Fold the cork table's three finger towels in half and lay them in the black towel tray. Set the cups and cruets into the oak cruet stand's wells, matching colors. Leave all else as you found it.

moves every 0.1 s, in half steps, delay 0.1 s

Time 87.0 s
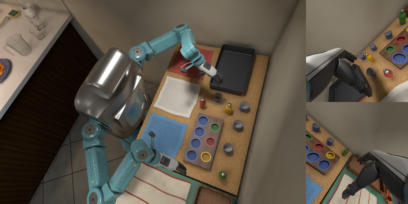C561 R471736287500600500590500456096t515488623i521606624m504606625e397714253 L525738396500600500410500544096t515512623i521394624m504394625e496722472

hold
B496498500
B486494501
B472489502
B460484503
B452481504
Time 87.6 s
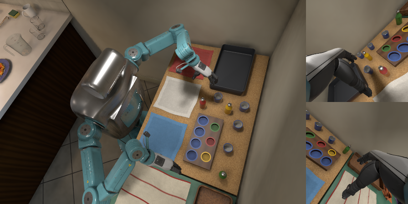C561 R462736288500600500590500457096t515488623i521606624m504606625e391714254 L516738397500600500410500543096t515512623i521394624m504394625e489722473

B448479504
B448479504
B452481504
B459484503
B470488502
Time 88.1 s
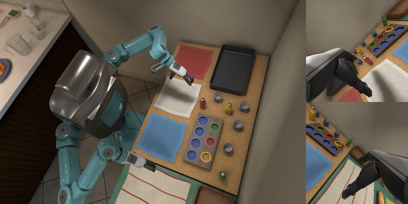C561 R433735291500600500591500458096t515488623i521606624m504606625e363714256 L485738401500600500409500542096t515512623i521394624m504394625e458722477

B483493502
hold
hold
hold
hold
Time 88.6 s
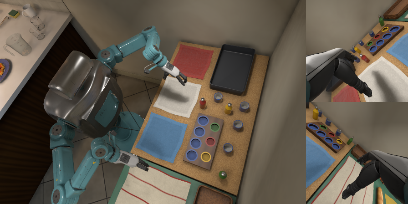C561 R427736292500600500591500458096t515488623i521606624m504606625e354714256 L479738402500600500409500541096t515512623i521394624m504394625e448722478

hold
hold
R503506505t500501501i500499501m500498500 L496504489t500499500i500501500m500502500
R505512512t500507501i500493501m500493500 L490506478t500493501i500507501m500507500
R509518521t500511501i500488501m500488500 L483510465t500488501i500512501m500512500
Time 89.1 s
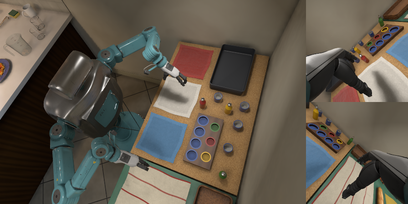C561 R427736293500600500591500458096t515489623i521604625m504605625e355714256 L478738401500600500409500542096t515511623i521396625m504395625e449722477

R514524527t500515501i500486501m500488500 L478514452t500485501i500514501m500512500
R515534531t500513500i500488500m500488500 L474522441t500487500i500512500m500512500
R517540535t500512500i500489500m500488500 L472528434t500488500i500511500m500512500
R517542535t500505500i500499500m500498500 L470534433t500495500i500502500m500502500
R518544534t501517499i500491500m500494500 L472536437t501483499i500510500m500506500
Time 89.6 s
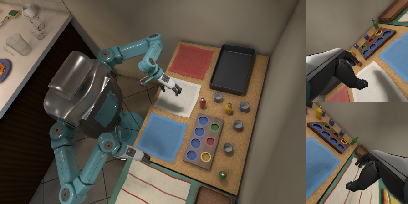C561 R431745301500600500591500458061t515509624i521585626m504586625e361718259 L471744386500600500409500541061t515491624i521415626m504414625e454725465

R517546533t500502500i500497500m500496500 L472538443t500498500i500503500m500504500
R514548530t500510499i500492499m500494499 L476542448t500490499i500507499m500506499
R512548529t499495500i500501500m500498500 L479544451t499505500i500498500m500501500
R512548526i500502500 L481546455e501520462
R512550523 L481550460e499520467
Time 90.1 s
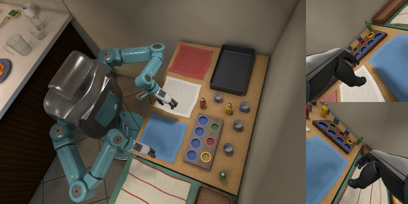C561 R435757309500600500591500458049t515516624i521580625m504581625e368724262 L464755371500600500409500541050t515484624i521420625m504418625e457731450

R509550521 L483550465t500503500
R509550518 L486552470
R507550516e506520508 L488552474
R507550514 L488554480
R507550511 L490556484
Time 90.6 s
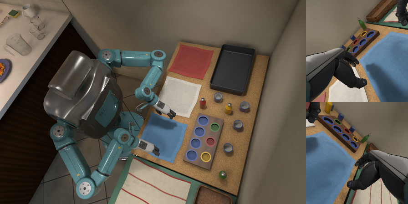C561 R438771315500600500591500459054t515512624i521582626m504581625e372731266 L460769363500600500409500541055t515488624i521418626m504418625e456738442

R504546508 L495554488
R502540507 L496548492
R502530504 L497536495
R502520501 L498526499
R500510503 L500512500
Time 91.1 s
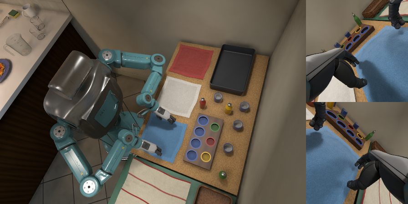C561 R439782316500600500591500458054t515512624i521582626m504581625e372737268 L459781360500600500409500541055t515488624i521418626m504418625e453745441

L500504500
hold
hold
R498506499 L500504500
R500510500 L500510500
R500516500 L500516500
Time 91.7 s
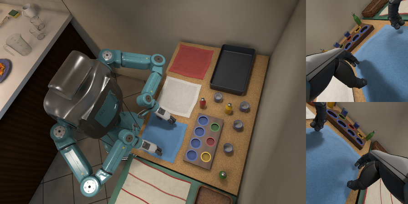C561 R439783317500600500591500459054t515512624i521582626m504581625e372738268 L459783360500600500409500541055t515488624i521418626m504418625e453746441

R500520500 L500520500e500502503
R501520498 L500522500
R501520498 L502520501
R500518500 L500516500
R500514500 L500512500
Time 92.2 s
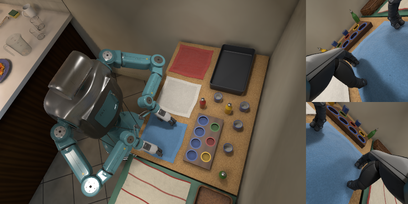C561 R439788316500600500591500458054t515512624i521582626m504581625e371741268 L459788360500600500409500541055t515488624i521418626m504418625e452747442

L500508500
Rt501500500m500501500
hold
Ri500501500
Rt501503500i500497500m500498500 Lt500497500i500503499m500503500
Rt501505500i500495500m500496500 Lt500494500i500505500m500505500
hold
Ri500495500m500495500 Li500505500m500505500
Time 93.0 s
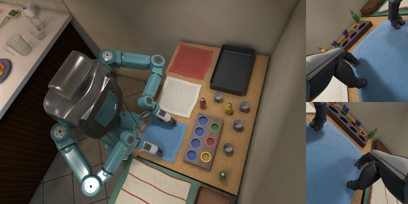C561 R439789316500600500591499458053t515512624i521580626m504581625e371741269 L459789360501600500409501541053t515488624i521420625m504419625e452748442

Rt500505500i500495500 Lt501495500i500505500m500505500
Ri500495500m500495500 Li500506500m500505500
Rt500505500i500494500m500495500 Lm500505500
Ri500494500m500495500 Lt500495500i500506500m500505500
Rt500505500i500494500m500495500 Li500506500m500505500
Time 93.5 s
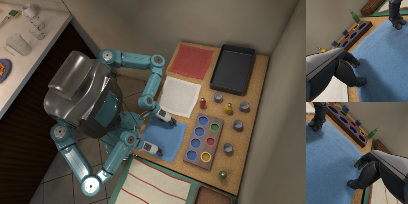C561 R439789316501600500591499458046t515515624i521575626m504577625e371741269 L459789360501600500409501541046t515484624i521424626m504423625e452748442

Ri500493500m500495500 Lt500495500i500507500m500506500
Rt500505500i500492499m500495500 Lt500495500i500508500
Rt500506500i500491499m500494500 Lt500495500i500509499m500506500
Ri500492499m500494500 Lt500495500i500505499m500506500
Rt500506500i500493500m500494500 Lt500494500m500506500
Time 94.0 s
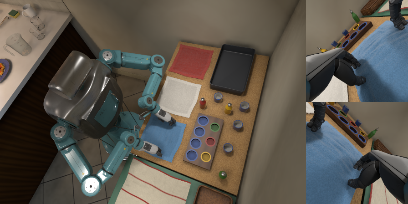C561 R439789316501600500591499458038t515517625i521567626m504572626e371741269 L459789360501600499409501541037t515481625i521430626m504427626e452748442

Rt500507500i500494500m500498499 Lt500494499m500504499
Ri500493499 Lt500493500m500502499
Rt500508499i500491499 Lt500494500
R497508500t501510498i500492498m500496499 Lt500494500
Rt502525494i499484494m500492498 Lt500492499
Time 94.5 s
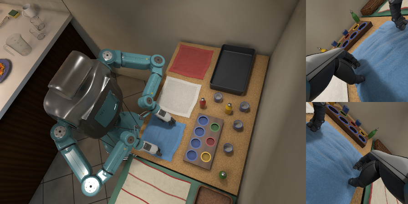C561 R439789316501600500591499458030t515521625i521562626m504570625e371741269 L459789360501600500409501541032t515476625i521431626m504428626e452748442

Rt504535487i499476489m500488496 L499508502t501490498i500506499m500503499
Rt504533486i499478489m500489496 Lt502477493i499515496m500508498
Rt503526488i497481491m500492498 Lt504466486i499523492m500513496
Lt504469485i499523491m500512496
Rt504526488i499479490m500494498 Lt503477488m500509497
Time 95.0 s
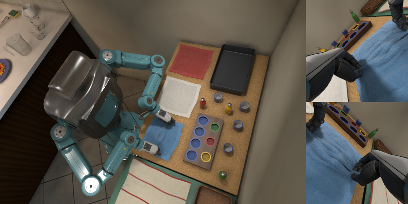C561 R439789317500600500591500459004t514537621i520554624m504558622e371742269 L459789360500600499409501541005t516458621i521440624m504437623e452748442

Rt505527488i500477490m501493498 Li499519492
Rt505528487m501493498 Lt503477488i500520492m501506498
Rt505529487i499476489m500492498 Lt503476488i500521492m501507498
Rt505531485i499475488
Ri498474488m500492497 Lt502475487i498522491m500508497
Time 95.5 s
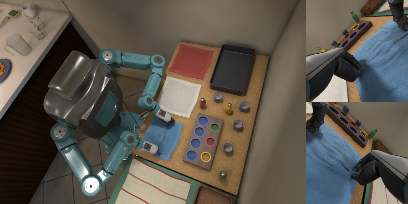C561 R439789317501600500591499459002t514536623i521553625m504555623e371741269 L459789360500600499409501541003t517457621i521440624m505440623e452748442

Rt505533485 Li500523491m500508497
Rt505534484i497474487m501492497 Lt504474487
Rt505535483i497474486 Li503523490m500508497
Rt505536483i496473486m501491496 Lt505473486i503523490
Lt504473486i502524490m501509497
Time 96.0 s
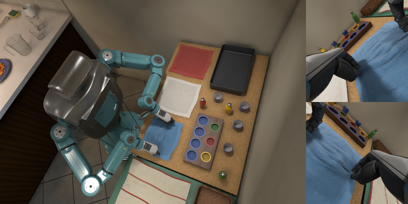C561 R439788317501600500591499459001t515535624i521551626m505552623e371741269 L459789360501600499409501541002t516457621i519440625m504441623e452748442

Rt505536482 Lt503472485i499524489
Rt505537482i496472485m499491496 Li498524489
Li499525489m500508497
hold
R496506499t505538481i496472485m501491495 L499504502t503471485
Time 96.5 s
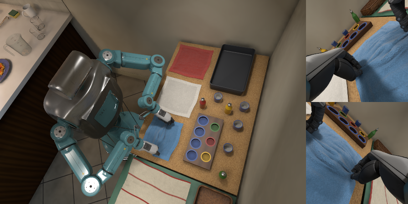C561 R440788317501600500591499459001t515535624i521551626m503551624e371741269 L459789360501600499409501541001t517458622i521441625m505443624e452748442

R496500499e501492498 L497498500m500508496
R496492499e503488497 L497490500t502470484i498525488
R496482499 L499482502i498526488m500509496
R498472499 L499472502
R501464498 L500464500
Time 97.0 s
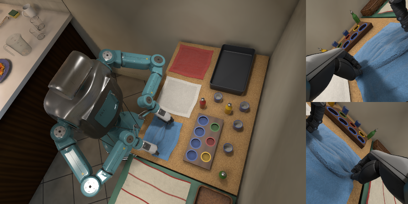C561 R439785317500600500591500458001t515535624i522550626m503551623e371739268 L459786360500600500409500542000t517457622i520441626m504444623e452747442

R501460498t505539481 L500460500t503470484
R500460500 L502460501
R500462500 L502460501i500527487
R501460498 L500462500t503469483
R500460500 L500460500m501509496
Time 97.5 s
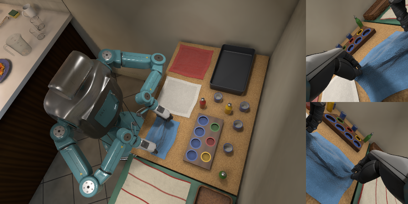C561 R439775317500600500591500458001t515535625i522551626m503551624e373735267 L459775360500600500409500541000t517457623i520441626m503444624e454743440

R500460500e505474497 L500460500e508474494
R500462500498500499500 L503460500500500497500
R501460498498500496500 L503460500498500496500
R501462498498500496500 L501462498498500496500
R503460497497500495500 L503462500498500496500
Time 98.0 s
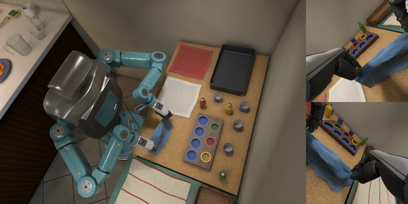C561 R439764316502600499591498459001t515535625i522551626m503551624e375729267 L459764360502600499409502542000t517457623i520440626m504444624e456737439

R503460497497500495500 L503460500498500493500
R504460498496500492500 L503460500496500492500i499528487e510466498
R504462498496500492500 L504462498496500492500e512456502
R504464498496500492500 L504464498498500493500t503469483e507462501
R501468498497500495500 L503468500497500495500e504470501
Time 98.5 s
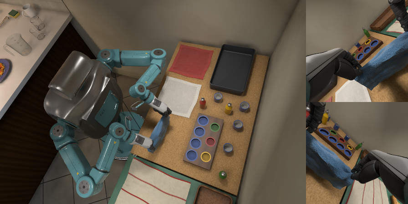C561 R441753316508600496591491459001t515535625i522551626m503551624e376725267 L460753359508600496409509541000t517457623i521441626m504444624e458729438

R501474498497500495500 L503474500497500495500e503474503
R503482500498500496500 L503482500498500496500e503476503
R503486500498500496500 L501486498498500496500e502478501
R501492498 L501492498
hold
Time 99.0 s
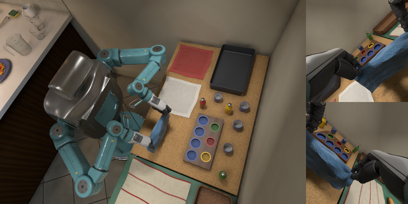C561 R441747316513599494590486459000t515535625i522551626m503551624e377722267 L461748359513599494410514541000t517457623i522441626m504444624e459722438

hold
hold
hold
hold
hold
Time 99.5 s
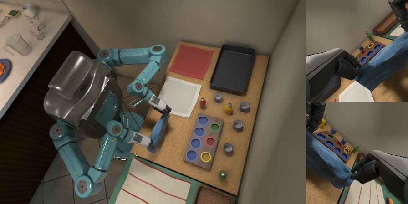C561 R441747315513599494590486459000t515535625i522551626m503551624e376721267 L461748359513599494410514541000t518457623i522441626m504444624e459722438

hold
hold
hold
hold
hold
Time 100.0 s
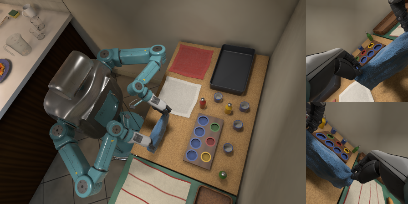C561 R441747315513599494590486459000t515535625i522551626m503551624e376721267 L461748359513599494410514541000t518457623i522441626m504444624e459722438

hold
hold
hold
hold
hold
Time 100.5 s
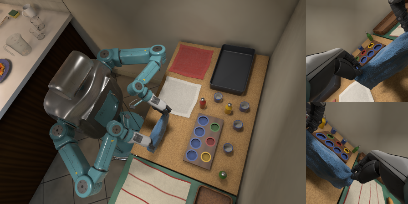C561 R441747315513599494590486459000t515535624i522551626m503551624e376721267 L461748359513599494410514541000t518457623i522441626m504444624e459722438

hold
hold
hold
hold
hold
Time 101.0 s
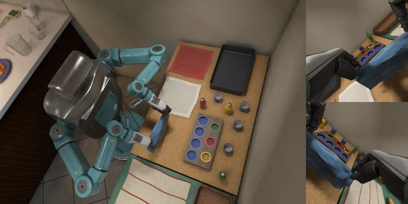C561 R441747315513599494590486459000t515535624i522551626m503551624e376721267 L461748359513599494410514541000t518457623i522441626m504444624e459722438

hold
hold
hold
hold
hold
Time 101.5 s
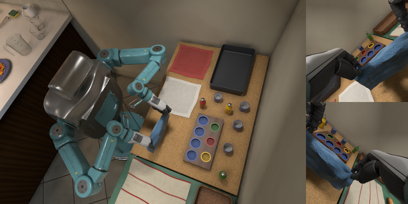C561 R441747315513599494590486459000t515536624i522551626m503551624e376721267 L461748359513599494410514541000t518457623i522441626m504444624e459722438

hold
hold
hold
hold
hold
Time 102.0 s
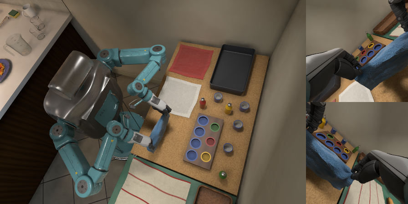C561 R441747315513599494590486459000t515536624i522551626m503551624e376721267 L461748359513599494410514541000t518457623i522441626m504444624e459722438

hold
hold
hold
R504492501 L506492502
R509484502 L513482503
R516474503500500497500 L521472502500502497500
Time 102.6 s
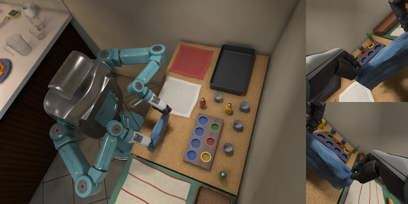C561 R442746316513599494590486459000t515536624i522551626m503551624e377721267 L462746359513599494410514541000t518457623i522441626m504444624e459722438

R522466505498502496500 L529464503
R529456506500504494500e523470517 L539456504500502494500
R536448510500502494500 L547450503498502493500
R541446511498502493500 L553448505498504493500
R543450511499504492500 L557450507499504492500
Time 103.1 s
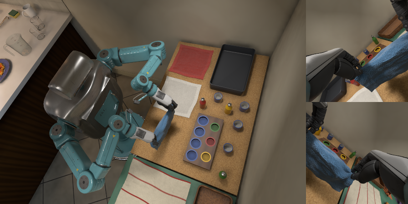C561 R450735317517598493589482457000t515536624i522551626m503551624e382715271 L472735360517598493411518543000t518457623i522441626m504444624e459717441

R548458512498504490500 L560458506499502492500
R548466512498504490500 L561466505499504492500m501510495
R549476513498504490500 L564476505498504490500e499488517
R552484513498504490500 L566482506498504490500
R554488514498504490500 L569486506498504490500
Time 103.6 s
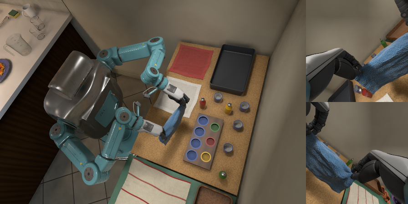C561 R463725321524597491585475454000t515536624i522551626m503551624e390710279 L489726361524597491415525546000t518457623i522441626m504444624e459712444

R557488514498504490500 L571488505498504490500
R558488515498504490500 L573488507498504490500
R560490516498504490500e525486539 L573490507498504490500
R561490518496504489500 L576492506496506489500
R561492518498506487500 L577492505496506489500
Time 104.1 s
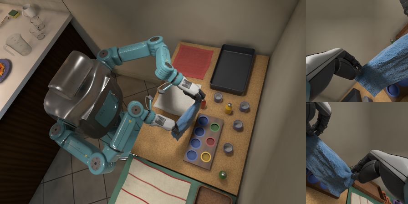C561 R479722325531594488581467451000t514536624i522551626m503551624e397707288 L509722362532594489419533549000t518457623i522441626m504444624e459712446

R564494517498506487500 L581494506496504489500
R567496517498504487500 L581494506496504489500
R564496517496504489500 L578496503496506489500
R561498518496506489500 L576498504496506489500
R552498515498504490500e516486550 L564500505498504490500
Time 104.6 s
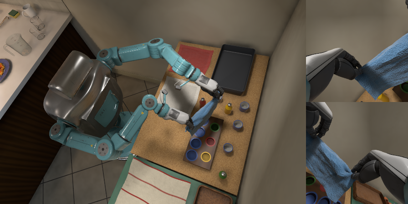C561 R497720329539591484575458448000t514536624i522552626m503552624e404706302 L531720363539591484425542552000t518456623i522440626m504444624e459713443

R545500512498504490500m502490495e511480543 L554500504499504492500e500494482
R533500507e507484535 L540498502498502493500e500492484
R522500505498502496500e504488527 L527498502
R510500503e501498511 L514500502500500497500
Re500504500
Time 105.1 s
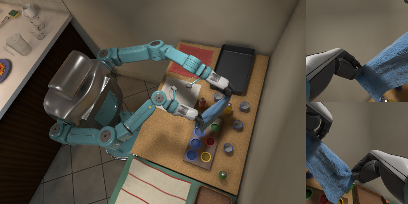C561 R506720332544588481571453447000t515536624i522552626m506552625e407702314 L542720364544588482429546553000t518456623i522440626m504444624e459712438

hold
R500500497
B501500501
B507502507
B518505519
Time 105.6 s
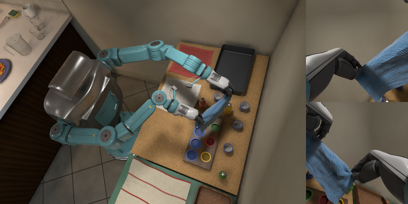C561 R507720332544588481571453447000t515536624i522552626m507552625e407703314 L543720364544588482429547553000t518456623i522440626m504444624e460712438

B530510533
B541514546
B549517556
B554518561
B556519563
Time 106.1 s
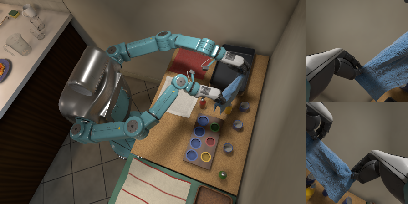C561 R537720359546588489579453459000t515536624i522552626m507552624e437703323 L567720397547588490421547540000t517456623i522441626m504444625e471712453

R500500500 B555518561
B550517556
Lt503469483 B541514547
B531510536
Li497528487 B519506522
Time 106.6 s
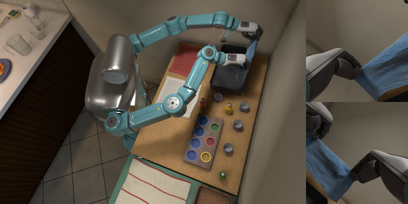C561 R569721402547588499586454477000t515536624i522552626m506552624e480703346 L590720445547588500414546523000t517456623i522441626m504444625e485712480

hold
hold
hold
hold
hold
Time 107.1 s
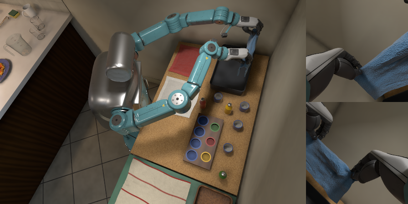C561 R571720406548588500586453479000t515536624i522552626m506551624e487703351 L591720450548588501414547521000t517457623i522441627m504444625e486712485

hold
hold
R500500500 L500500500
hold
hold
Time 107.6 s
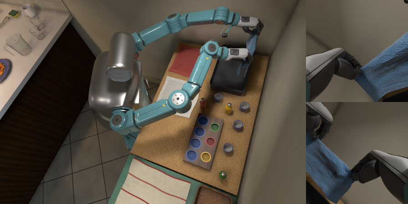C561 R571720407548588500586453479000t515536624i522552626m506551624e487703351 L592720450548588501414546521000t517457623i522441627m504444625e486712485

hold
hold
hold
hold
hold
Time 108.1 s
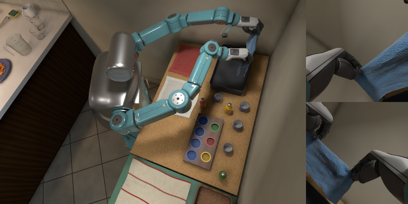C561 R571720407548588500586453479000t515536624i522552626m506551624e487703351 L592720450548588501414546521000t517457623i522441627m504444625e486712485

hold
hold
hold
hold
hold
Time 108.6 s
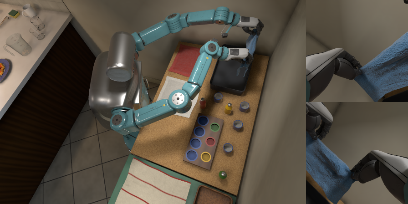C561 R571720407548588500586453479000t515536624i522552626m506551624e487703351 L592720450548588501414546521000t517457623i522441627m504444625e486712485

hold
hold
hold
hold
hold
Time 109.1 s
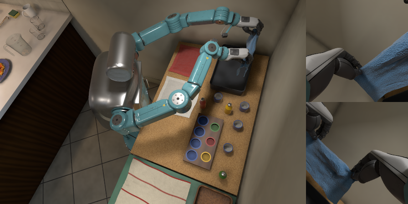C561 R571720407548588500586453479000t515536624i522552626m506551624e487703351 L592720450548588501414546521000t517457623i522441627m504444625e486712485

hold
hold
hold
hold
hold
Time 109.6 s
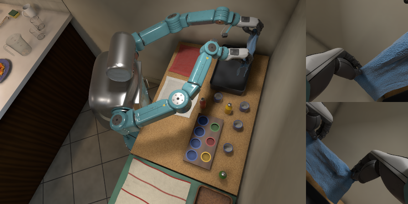C561 R571720407548588500586453479000t515536624i522552626m506551624e487703351 L592720450548588501414546521000t517457623i522441627m504444625e486712485

hold
hold
hold
hold
hold
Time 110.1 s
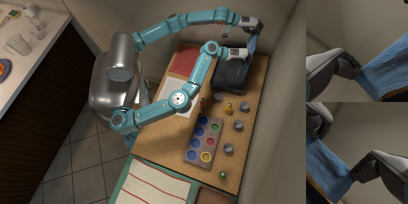C561 R571720407548588500586453479000t515536624i522552626m506551624e487703351 L592720450548588501414546521000t517457623i522441627m504444625e486712485

hold
R500504500 L502504501
R502508501502498501500e500498494 L500508503
R502514501e501496496 L500514503
R502516501e500498497 L502518504
R502522504e500506500 L502522507500498500500
